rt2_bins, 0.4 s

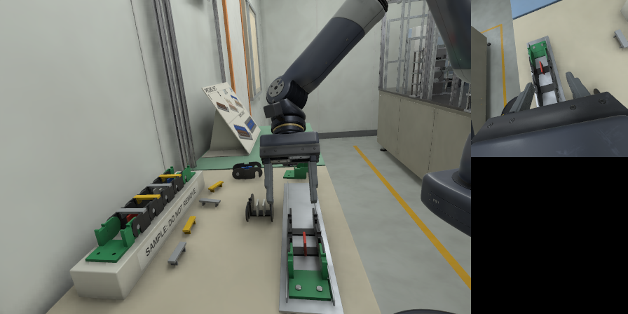R 510 11 956, 20 64 -74, 95 -30 -1, 66. Base. Camera 641 442 1179, -8 -95 -30, -99 12 -11

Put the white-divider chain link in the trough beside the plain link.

0 153 71 128 124 129 128 87 128 128 128
